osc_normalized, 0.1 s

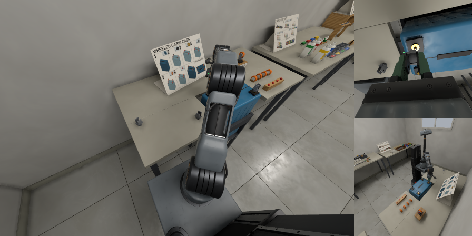R 481 -363 124, 1 0 -100, 6 -100 0, 27. Base. Head -27 52. Camera 7 132 609, 55 -28 -79, -46 -89 0

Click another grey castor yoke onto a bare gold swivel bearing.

[-0.006, -0.013, -0.025, 0.000, 0.000, 0.000, 1.00, 0.000, 0.000, 0.000, 0.000, 0.000]
